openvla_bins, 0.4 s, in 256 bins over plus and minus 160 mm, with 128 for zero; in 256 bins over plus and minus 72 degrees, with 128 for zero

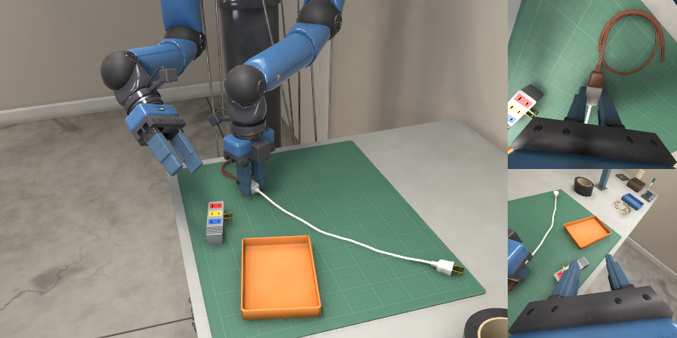R -123 -8 886, 56 79 -25, -49 7 -87, 48. L -4 34 1049, 6 85 52, 77 -37 52, 25. Base. Camera 589, -5 -85 -52

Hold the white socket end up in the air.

128 128 128 128 128 128 131 127 126 127 128 128 128 1 128 128 128
